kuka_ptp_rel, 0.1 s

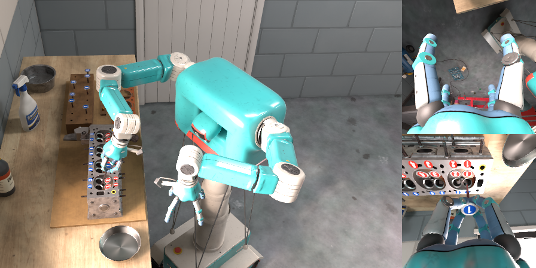R joints 93 32 -70 88 75 -96 61, 526 -78 232, 34 -14 -93, 92 24 30, 1, tips 0 -8 121, 7 0 122, 0 7 121, -6 0 122. L joints 99 68 -74 96 -70 98 -39, 460 278 311, 0 0 -100, 0 -100 0, 126, tips 0 73 123, 73 0 123, 0 -73 123, -73 0 123. Torso joints 492. Base. Camera 1070 911 1441, -52 -52 -68, -75 66 8

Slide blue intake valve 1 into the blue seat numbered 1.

R: PTP_REL {A1 -0.44, A2 -0.12, A3 -0.35, A4 -0.39, A5 -0.67, A6 0.52, A7 -0.32}
R: GRIP(0.0)
R: SET_index({index_x 1.0, index_y 0.0, index_z 1.0})
R: SET_ring({ring_x 0.0, ring_y 0.0, ring_z 1.0})
